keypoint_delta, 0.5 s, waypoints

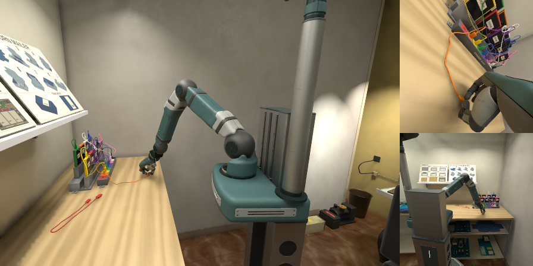R -296 494 1099, 10 95 31, -95 0 30, 0, tips 17 38 105, 19 57 108, 6 43 74. Base. Camera 501, 1 20 98, 100 -3 0

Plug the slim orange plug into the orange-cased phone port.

R503506500505500499496500502t501497503i500500500m500500500 B500500500
